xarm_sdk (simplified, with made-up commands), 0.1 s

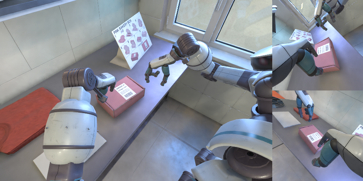R 584 -10 163, -9 15 -98, 86 52 0, 39, tips 21 17 153, 21 99 155, 9 54 93. L 679 246 168, 15 -5 -99, -31 95 -9, 35, tips 21 -20 153, 21 -96 154, 9 -54 93. Camera 237 505 738, 47 -49 -73, -69 -72 4
right.set_servo_cartesian([584.5, -10.0, 163.4, -179.9, -10.0, 121.2])
right.set_gripper_position(277)
right.move_thumb(20.9, 17.0, 153.4)
right.move_index(21.3, 98.6, 155.1)
right.move_middle(8.9, 53.9, 92.8)
left.set_servo_cartesian([679.4, 246.0, 167.9, -174.6, 7.5, -161.3])
left.set_gripper_position(249)
left.move_thumb(21.1, -19.8, 153.4)
left.move_index(21.5, -96.0, 154.5)
left.move_middle(8.6, -54.1, 92.7)

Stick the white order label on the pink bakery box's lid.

right.set_servo_cartesian([584.5, -9.8, 163.2, -179.8, -9.9, 121.2])
right.set_gripper_position(276)
right.move_thumb(21.0, 16.8, 153.4)
right.move_index(21.3, 98.8, 155.1)
right.move_middle(8.9, 53.9, 92.0)
left.set_servo_cartesian([684.3, 275.4, 174.1, -172.7, 9.4, -159.0])
left.move_thumb(21.3, -19.7, 153.4)
left.move_index(21.2, -96.1, 154.3)
left.move_middle(8.5, -54.2, 92.0)
